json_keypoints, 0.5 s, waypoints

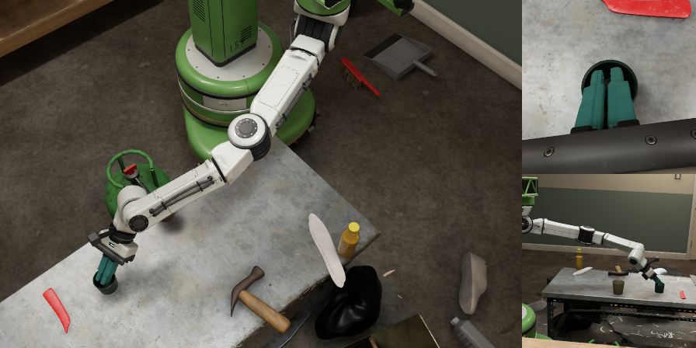R 405 -805 55, 18 -69 -70, -97 -26 0, 7. Camera 1039 -843 1367, -39 36 -85, 66 75 2
{"arm": {"points": [382.8, -721.4, 139.1, 418.0, -801.0, 55.4, 391.9, -808.0, 55.5]}}

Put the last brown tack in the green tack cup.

{"arm": {"points": [390.1, -682.9, 163.7, 435.2, -757.9, 79.3, 399.1, -770.1, 79.6]}}
